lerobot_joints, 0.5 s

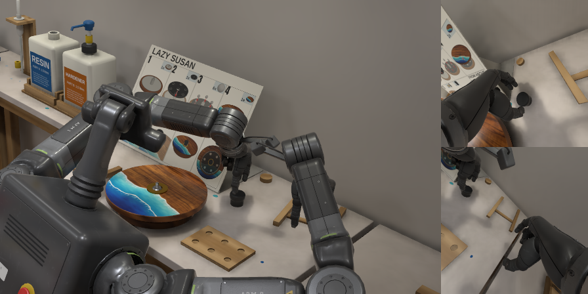R joints 132 55 -75 109 87 -85 37, 572 -209 128, 0 1 -100, 95 31 0, 47, tips 15 4 123, 15 89 124, 6 43 74, -10 40 66, -22 39 60. L joints 133 15 -91 88 71 -102 99, 637 45 63, 0 0 -100, -86 -52 0, 51, tips 15 -15 124, 23 -81 125, 7 -81 125, -10 -40 66, -21 -39 59. Torso joints 49. Camera -443 -940 890, 64 63 -45, 72 -69 7
{"right_j1.pos": 132.1, "right_j2.pos": 55.2, "right_j3.pos": -74.8, "right_j4.pos": 108.7, "right_j5.pos": 87.3, "right_j6.pos": -84.5, "right_j7.pos": 37.2, "right_grip.pos": 49, "right_thumb_x.pos": 14.8, "right_thumb_y.pos": 4.0, "right_thumb_z.pos": 123.0, "right_index_x.pos": 15.3, "right_index_y.pos": 89.4, "right_index_z.pos": 124.0, "right_middle_x.pos": 6.1, "right_middle_y.pos": 43.5, "right_middle_z.pos": 74.2, "right_ring_x.pos": -10.0, "right_ring_y.pos": 40.3, "right_ring_z.pos": 66.0, "right_little_x.pos": -21.6, "right_little_y.pos": 39.1, "right_little_z.pos": 59.6, "left_j1.pos": 133.4, "left_j2.pos": 14.9, "left_j3.pos": -91.3, "left_j4.pos": 87.6, "left_j5.pos": 71.5, "left_j6.pos": -102.1, "left_j7.pos": 98.8, "left_grip.pos": 54, "left_thumb_x.pos": 14.8, "left_thumb_y.pos": -14.6, "left_thumb_z.pos": 124.2, "left_index_x.pos": 23.3, "left_index_y.pos": -81.0, "left_index_z.pos": 125.4, "left_middle_x.pos": 6.5, "left_middle_y.pos": -81.1, "left_middle_z.pos": 125.4, "left_ring_x.pos": -9.7, "left_ring_y.pos": -40.1, "left_ring_z.pos": 65.7, "left_little_x.pos": -21.4, "left_little_y.pos": -39.2, "left_little_z.pos": 59.0, "t1.pos": 48.6}

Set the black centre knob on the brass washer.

{"right_j1.pos": 132.1, "right_j2.pos": 55.2, "right_j3.pos": -74.8, "right_j4.pos": 108.7, "right_j5.pos": 87.3, "right_j6.pos": -84.5, "right_j7.pos": 37.1, "right_grip.pos": 49, "right_thumb_x.pos": 14.3, "right_thumb_y.pos": 3.9, "right_thumb_z.pos": 123.3, "right_index_x.pos": 15.2, "right_index_y.pos": 89.6, "right_index_z.pos": 124.0, "right_middle_x.pos": 6.1, "right_middle_y.pos": 43.2, "right_middle_z.pos": 74.3, "right_ring_x.pos": -10.2, "right_ring_y.pos": 40.5, "right_ring_z.pos": 66.1, "right_little_x.pos": -21.4, "right_little_y.pos": 39.1, "right_little_z.pos": 59.7, "left_j1.pos": 132.9, "left_j2.pos": 15.0, "left_j3.pos": -91.5, "left_j4.pos": 88.1, "left_j5.pos": 70.9, "left_j6.pos": -101.8, "left_j7.pos": 99.3, "left_grip.pos": 58, "left_thumb_x.pos": 14.7, "left_thumb_y.pos": -11.5, "left_thumb_z.pos": 124.2, "left_index_x.pos": 23.2, "left_index_y.pos": -82.4, "left_index_z.pos": 125.3, "left_middle_x.pos": 6.5, "left_middle_y.pos": -82.3, "left_middle_z.pos": 125.7, "left_ring_x.pos": -9.8, "left_ring_y.pos": -40.1, "left_ring_z.pos": 66.2, "left_little_x.pos": -21.3, "left_little_y.pos": -39.2, "left_little_z.pos": 59.4, "t1.pos": 48.6}
